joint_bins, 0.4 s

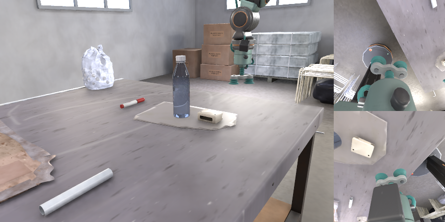R joints 135 29 -37 109 -9 -20 52, 377 -560 144, 0 1 -100, -100 8 0, 40. L joints 136 -16 50 75 45 -55 8, 522 -88 353, 0 0 -100, 0 -100 0, 40. Torso joints 688. Camera 674 204 317, -7 -95 -31, -100 9 -3

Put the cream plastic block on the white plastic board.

done
